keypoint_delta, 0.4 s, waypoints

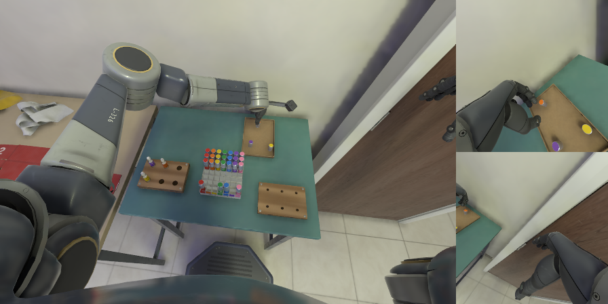R 465 336 297, 0 100 0, 12 0 99, 96, tips 15 -12 123, 21 106 124, 4 106 125, -13 107 122, -28 104 102. L 116 585 503, 0 100 -1, -24 -1 -97, 25, tips 15 -27 124, 24 -67 125, 6 -67 125, -10 -40 66, -21 -39 60. Base. Head 7 59. Camera 1546, 0 86 51, 100 0 0

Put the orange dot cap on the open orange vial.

R500500500 L511540536498500498505499506t500500501i500499501m500500500r500500500l500500500 B500500500
